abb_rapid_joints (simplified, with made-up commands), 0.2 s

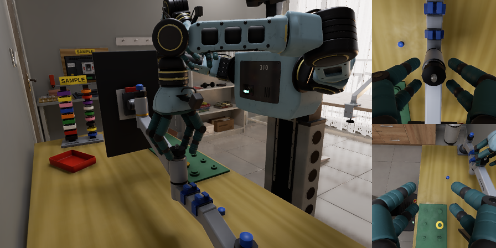R joints 107 34 -68 104 123 -76 76, 379 35 1159, -3 65 -76, 100 4 0, 48, tips 19 -32 131, 19 32 131, -19 32 131, -19 -32 131. L joints 115 32 -112 68 -68 90 32, 574 225 987, 0 0 -100, 100 1 0, 38, tips 19 27 131, 19 -27 131, -19 -27 131, -19 27 131. Torso joints 617. Base. Camera 794 665 1180, -47 -84 -27, -87 49 -4
T_ROB_R: MoveAbsJ [106.7,33.9,-68.2,103.7,122.8,-76.0,76.2], v10, fine, tool0;
T_ROB_R: g_MoveTo 48.2;
T_ROB_R: Set_thumb [18.6,-32.4,131.0];
T_ROB_R: Set_index [18.6,31.9,130.6];
T_ROB_R: Set_middle [-18.6,31.7,130.6];
T_ROB_R: Set_ring [-18.6,-31.7,130.6];
T_ROB_L: MoveAbsJ [114.6,32.4,-112.2,68.0,-68.1,90.0,32.5], v10, fine, tool0;
T_ROB_L: g_MoveTo 37.8;
T_ROB_L: Set_thumb [18.5,27.1,131.0];
T_ROB_L: Set_index [18.6,-26.9,130.9];
T_ROB_L: Set_middle [-18.6,-27.2,131.0];
T_ROB_L: Set_ring [-18.6,27.1,130.9];
Set_torso [616.8];
Set_base [0.0,0.0,0.0];

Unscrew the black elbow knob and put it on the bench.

T_ROB_R: g_MoveTo 48.5;
T_ROB_R: Set_thumb [18.6,-32.5,130.3];
T_ROB_R: Set_index [18.6,32.3,130.7];
T_ROB_R: Set_middle [-18.6,32.1,130.7];
T_ROB_R: Set_ring [-18.6,-32.1,130.7];
T_ROB_L: MoveAbsJ [112.7,33.0,-108.7,68.0,-70.9,91.6,-3.4], v80, fine, tool0;
T_ROB_L: Set_thumb [18.9,27.3,131.1];
T_ROB_L: Set_index [18.6,-26.9,130.8];
T_ROB_L: Set_middle [-18.6,-27.9,130.8];
T_ROB_L: Set_ring [-18.6,27.0,131.0];
